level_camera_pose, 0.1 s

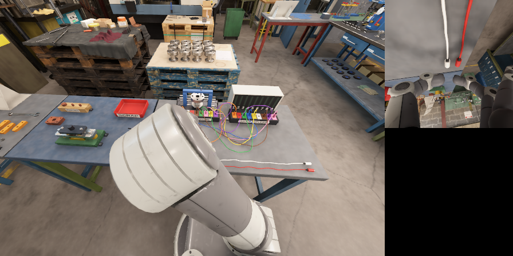R -205 626 354, -65 76 -7, -10 -18 -98, 16, tips 0 -21 158, 30 124 157, 0 18 160, -30 125 157. Base. Camera 677, 0 77 63, 100 0 0
R449656338435576493490482402016t500500500i500500500m500500500r500500500 B500500500

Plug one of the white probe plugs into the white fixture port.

R448660338435575493489482402016t500500501i500501500r500499500
